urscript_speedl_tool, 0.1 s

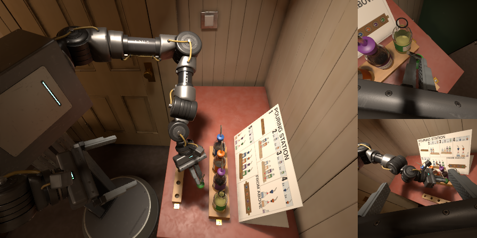R -173 430 231, 73 40 55, 46 31 -83, 110. L 12 755 318, 31 76 -57, -87 -1 -49, 7. Base. Camera 944, -6 77 63, 100 8 0

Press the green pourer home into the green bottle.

speedl(in_tool([0.000, 0.000, 0.000, 0.00, 0.00, 0.00]), a=5) # right
rq_move(0) # right
speedl(in_tool([0.093, -0.028, 0.003, 0.44, 0.01, -0.52]), a=5) # left
rq_move(255) # left
set_base([0.000, 0.000, 0.00])
